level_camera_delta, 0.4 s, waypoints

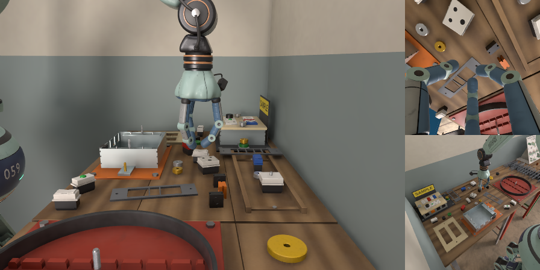R -10 171 635, -1 100 0, 39 0 -92, 26, tips 0 -33 147, 13 7 146, -13 8 147. Base. Camera 271, 0 24 97, 100 0 0

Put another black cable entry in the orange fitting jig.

R548546477500536499501t500500500i500500500m500500500 B500500500
